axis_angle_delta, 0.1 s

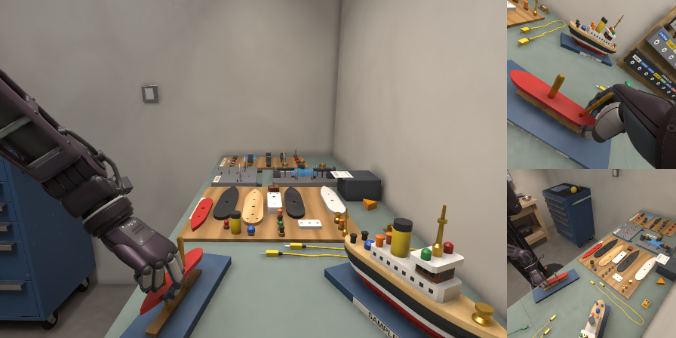R 290 -550 76, 6 5 -100, 37 -93 -2, 21, tips 12 22 105, 19 56 105, 6 54 105, -8 36 47, -18 35 42. Base. Camera 76 -892 357, 76 59 -26, 61 -79 -1

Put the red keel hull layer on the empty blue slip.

position: 0.0 0.0 -2.3; rotation: 0.28 -0.96 0.00 2.5; gripper: 0.5; thumb: 0.3 2.1 -0.7; index: -0.1 -1.0 -0.3; middle: -0.1 -1.0 -0.4; ring: 0.0 0.0 0.0; little: 0.0 0.0 0.0
base: 0.0 0.0 0.0
